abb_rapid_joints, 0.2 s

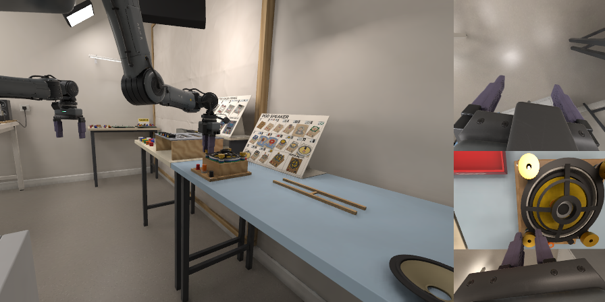R joints 6 7 17 84 69 -95 138, 380 -459 895, 0 1 -100, -71 -71 0, 24. L joints 0 1 -11 99 4 -99 7, 428 180 927, 0 0 -100, 0 -100 0, 94. Torso joints 607. Camera -510 -545 1055, 98 0 -18, 1 -100 4
T_ROB_R: MoveAbsJ [6.3,6.7,17.1,83.7,69.4,-95.2,137.8], vmax, fine, tool0;
T_ROB_R: g_MoveTo 24.3;
T_ROB_L: MoveAbsJ [0.2,0.5,-10.9,98.6,3.5,-98.8,7.4], vmax, fine, tool0;
T_ROB_L: g_MoveTo 94.0;
Set_torso [607.5];

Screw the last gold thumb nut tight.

T_ROB_R: MoveAbsJ [6.9,6.9,17.0,83.0,71.9,-95.2,153.4], vmax, fine, tool0;
T_ROB_R: g_MoveTo 39.3;
